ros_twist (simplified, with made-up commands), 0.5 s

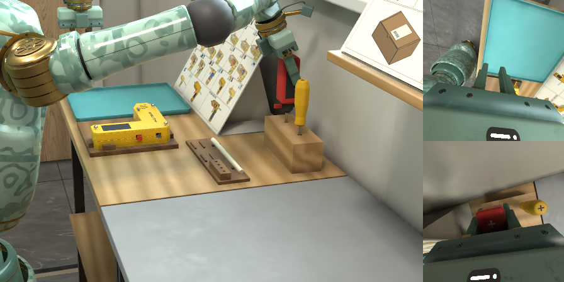R 715 -263 182, 39 -15 -91, -37 -93 -1, 42. L 443 259 160, 0 0 -100, 94 -33 0, 25. Base. Camera -347 -1388 616, 56 75 -36, 81 -59 2

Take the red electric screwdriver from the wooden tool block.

right_twist: {linear: {x: -0.031, y: 0.011, z: 0.105}, angular: {x: -0.07, y: -0.17, z: 0.00}}
right_gripper: {position: 0.032}
left_twist: {linear: {x: 0.000, y: 0.000, z: 0.000}, angular: {x: 0.00, y: 0.00, z: 0.00}}
left_gripper: {position: 0.025}
cmd_vel: {linear: {x: 0.000, y: 0.000}, angular: {z: 0.000}}
